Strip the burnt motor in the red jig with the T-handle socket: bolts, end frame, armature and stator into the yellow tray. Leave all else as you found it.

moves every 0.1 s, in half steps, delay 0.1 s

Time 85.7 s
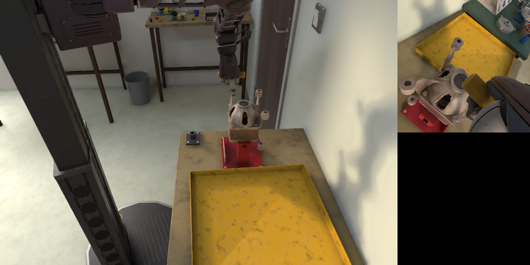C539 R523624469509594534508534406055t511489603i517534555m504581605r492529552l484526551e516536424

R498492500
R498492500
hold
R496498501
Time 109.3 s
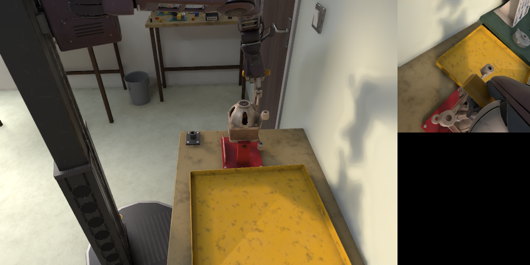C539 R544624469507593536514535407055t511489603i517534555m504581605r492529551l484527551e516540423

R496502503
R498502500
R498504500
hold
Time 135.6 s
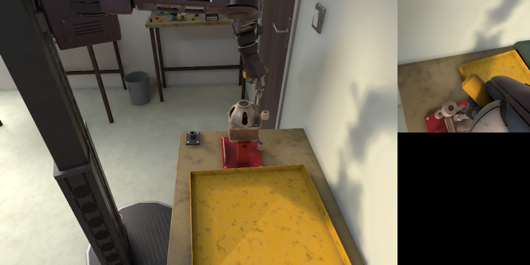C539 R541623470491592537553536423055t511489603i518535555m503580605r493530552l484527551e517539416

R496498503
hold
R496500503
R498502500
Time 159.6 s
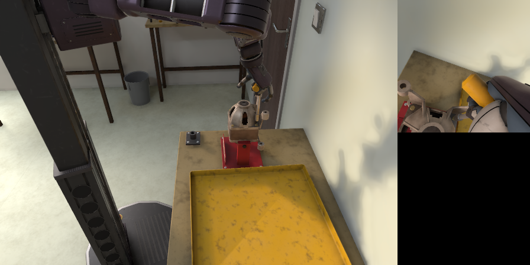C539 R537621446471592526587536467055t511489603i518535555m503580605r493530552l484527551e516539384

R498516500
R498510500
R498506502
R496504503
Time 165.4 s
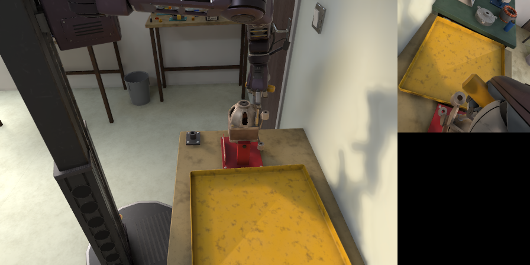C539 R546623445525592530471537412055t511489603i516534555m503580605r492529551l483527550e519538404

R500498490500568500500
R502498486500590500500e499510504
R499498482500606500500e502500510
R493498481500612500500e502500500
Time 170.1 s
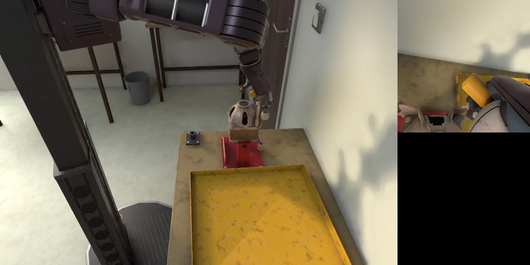C539 R537625446474593527586535462055t511489603i516534555m503580605r492529551l483527550e516543385

R483498487498390500500
R485498484498386500500e495476472
R489498484500386500500e500470486
R493498483500390500500
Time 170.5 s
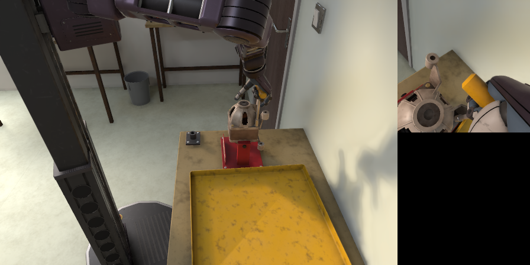C539 R534625442462592499586536537055t511489603i516534555m503580605r492529551l483527550e515538380

R497496482500394500500
R501496484500400500500e497510494
R506498485500402500500e495528495
R506500485500400500500e496530503
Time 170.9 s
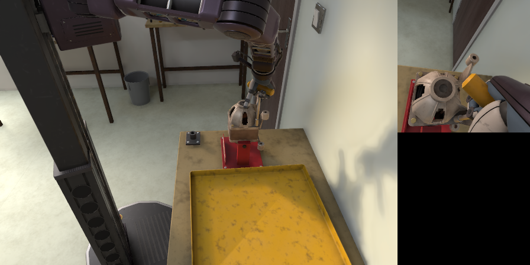C539 R535625437473592473538536585055t511489603i516534555m503580605r492529551l483527550e515539379

R508498486500392500500e504526522
R512498490500386500500e506520534
R515498493500384498500e510518545
R516498497500382498500e511512553
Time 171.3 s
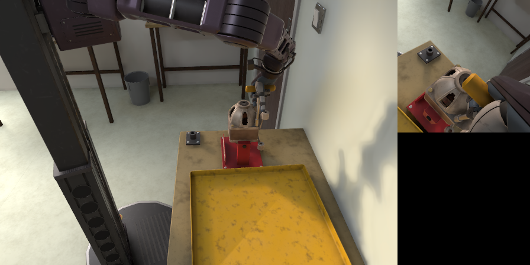C539 R539625434501593462464536586055t511489603i516534555m503580605r492529551l483527550e516544386

R518498501500384500500e510506557
R517498505498386500500e508504557
R516498509500384498500e507500554
R515496514500384498500e507484554
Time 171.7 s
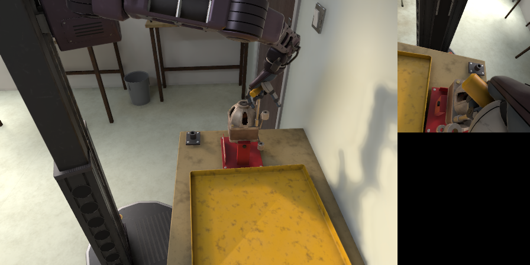C539 R544625436529592476411536529055t511489603i516534555m503580605r492529551l483527550e518544397

R511496516500384500500e507478550
R508498521500384500500e502480536
R504498522500384500500e502486522
R499498520500388500500e502486512
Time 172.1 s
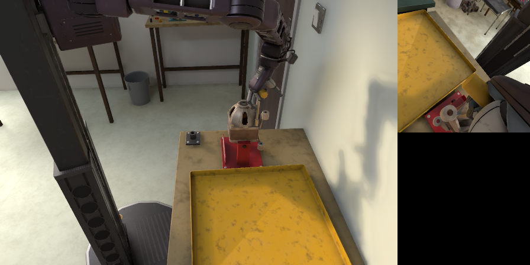C539 R547625440538592506420536452055t511489603i516534555m503580605r492529551l483527550e518540405

R495498519500396500500
R493498517500414500500
R494496513500440500500
R495496507500464500500
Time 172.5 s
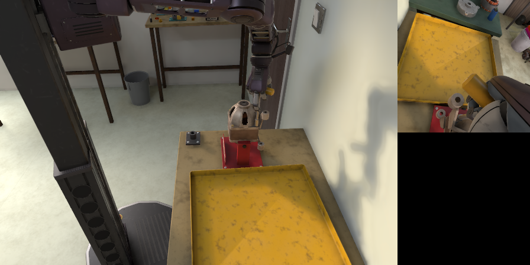C539 R546625444527592527464536414055t511489603i516534555m503580605r492529551l483527550e519538405

R496494503500484500500
R496492501
R496490501
hold
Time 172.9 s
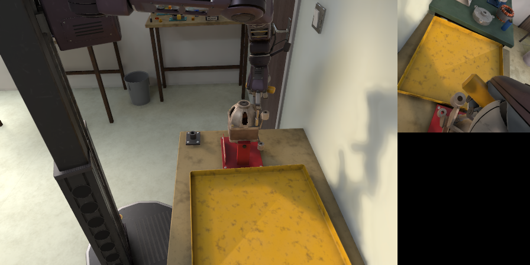C539 R546623445525592529471536411055t511489603i516534555m503580605r492529551l483527550e519537405

R498494502
hold
hold
R496498501
R496498499500506500500
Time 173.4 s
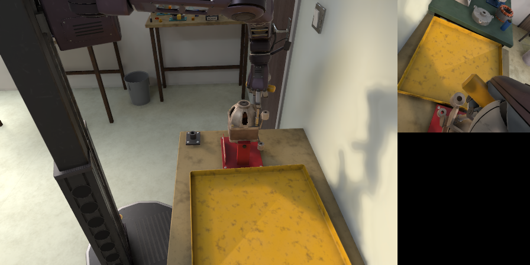C539 R546623445525592529470536411055t511489603i516534555m503580605r492529551l483527550e519537405

R497498496500518500500
R501498494500538500500e499500504
R503498491500566500500
R500500488500588500500
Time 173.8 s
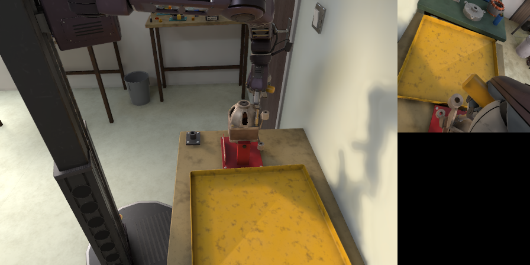C539 R547623443530592524453536419055t511489603i516534555m503580605r492529551l483527550e519537405

R497500482500604500500
R495498481500612500500e500512490
R489498482500614500500e501506484
R487496484500616500500e499502470
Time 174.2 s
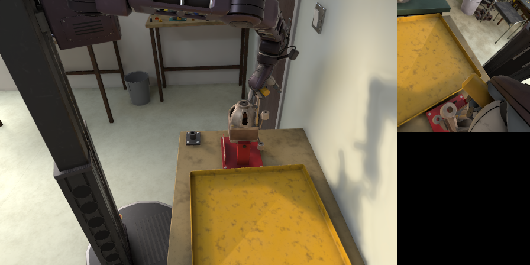C539 R547623439538592496410536476055t511489603i516534555m503580605r492529551l483527550e518540403

R482498487500616500500e500502464
R480498489500614500500
R478498492500616500500
R477498496500616500500e495488448
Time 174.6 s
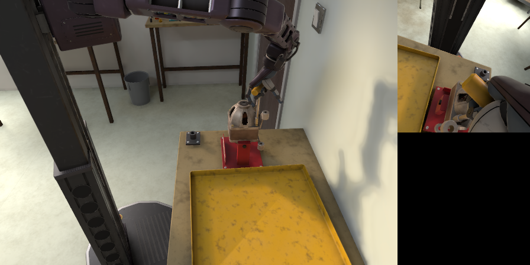C539 R543623435522592468423536552055t511489603i516534555m503580605r492529551l483527550e518540393

R476498502500616500500e493478450
R477498508500614500500e492478453
R478498512500616500500e490484453
R482498513502612500500e495480468
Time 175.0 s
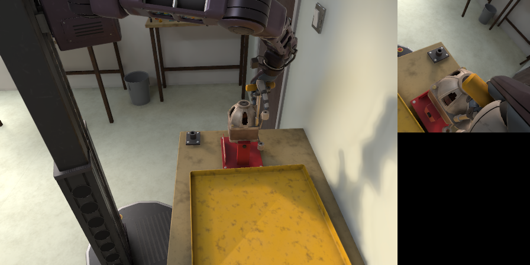C539 R538623435491592463489536593055t511489603i516534555m503580605r492529551l483527550e517536384

R487498517502604500500e497470484
R487498517500596500500e495486483
R489498520500596500500e492520475
R493500519502600500500e486544468
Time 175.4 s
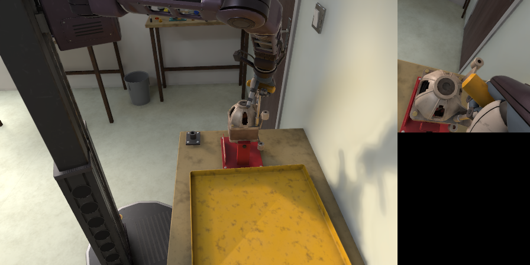C539 R534623439468592479555536575055t511489603i516534555m503580605r492529551l483527550e516535380

R501500518502606500500e488544480
R505498519500614498500e496530503
R508498521500616498500e504524522
R512498520500616498500e505524530
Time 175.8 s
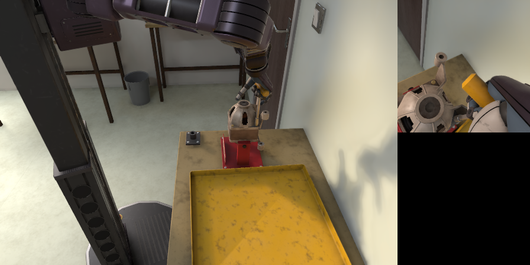C539 R535623444463593508592536514055t511489603i516534555m503580605r492529551l483527550e515542379

R513500516500612498500e509516539
R514498510500604498500e509510541
R511498506500584500500e506508534
R507498503500558500500e507496529
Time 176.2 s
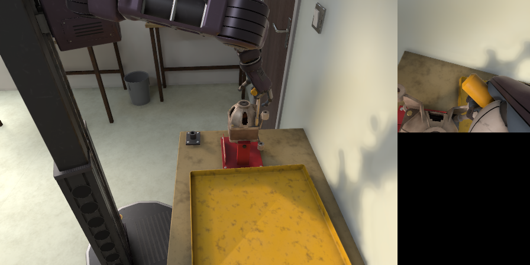C539 R539623447480593532575535445055t511489603i516534555m503580605r492529551l483527550e516545387

R502498502500534498500
R500498502
hold
hold
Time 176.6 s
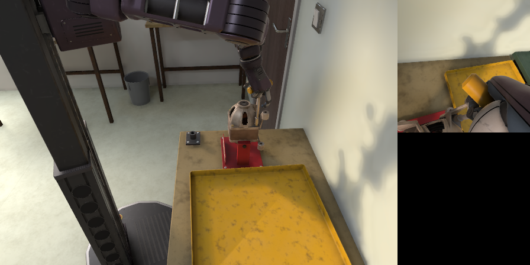C539 R540623447488593535562535430055t511489603i516534555m503580605r492529551l483527550e517544390

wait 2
R498500500
hold
R498502500
R498504500
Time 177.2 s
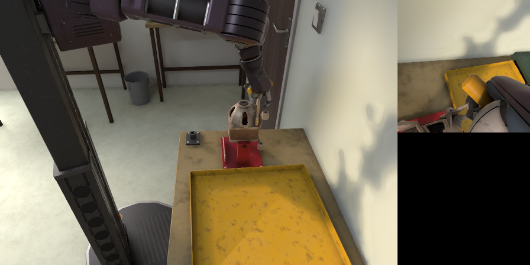C539 R540624447488593535562535430055t511489603i516534555m503580605r492529551l483527550e517544390

R496506501
R496504501
hold
hold
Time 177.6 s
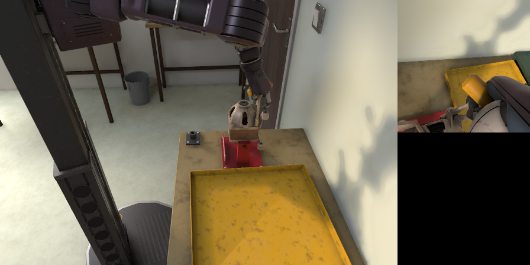C539 R540625447488593535562535430055t511489603i516534555m503580605r492529551l483527550e517545390

hold
R494498501500486500500
R492498501500468500500e500488490
R487498498500442500500e498484478
R483498495500418500500e497480470
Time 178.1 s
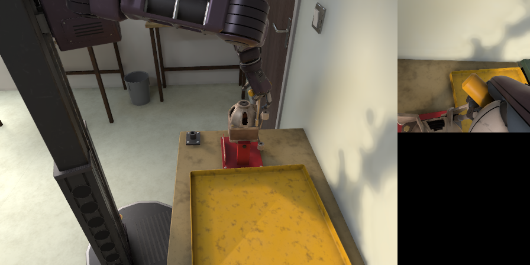C539 R539625447480593531577535446055t511489603i516534555m503580605r492529551l483527550e516543388

R482498491500398500500e496476464
R482498489500388500500
R485496484500384500500
R489496482498384500500e497474480
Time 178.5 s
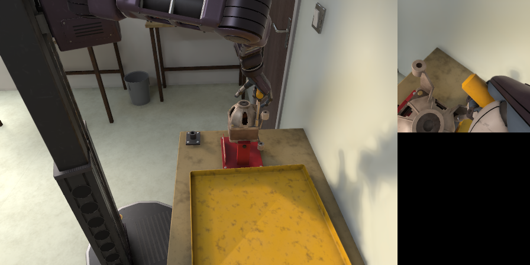C539 R535625443463593508592535518055t511489603i516534555m503580605r492529551l483527550e515539381

R493498483498392500500e502474498
R497498484500398500500e502482502
R502498486500402500500e497508492
R504498485500404500500e492536487
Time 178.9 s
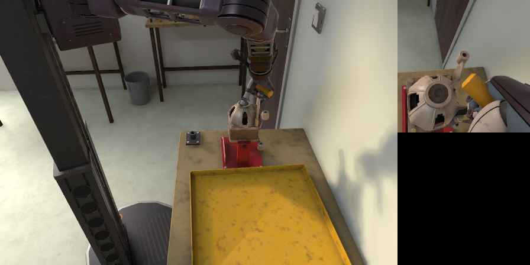C539 R535625439468593480555535576055t511489603i516534555m503580605r492529551l483527550e515536380

R503498483500402500500e493538493
R507498485500394500500
R512498490500386500500
R515498495500384500500
